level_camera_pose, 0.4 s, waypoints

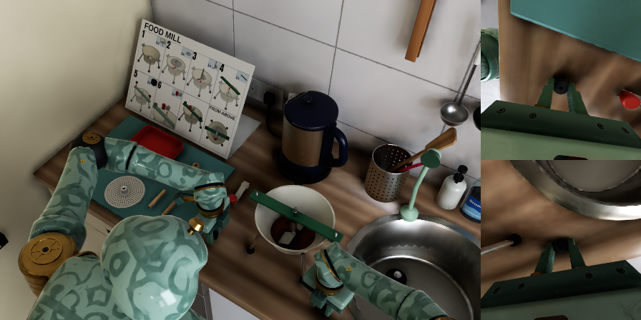R 186 1171 536, 0 100 0, 74 0 -68, 27. L -87 1171 742, 0 100 0, 49 0 87, 26. Base. Camera 1186, -1 76 65, 100 1 0
R546793384500600500574500432027 L478793435500600500549500587026 B500500500

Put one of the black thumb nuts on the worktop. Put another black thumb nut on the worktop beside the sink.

R546794384500600500574500432040 L478793435499600500549501587040
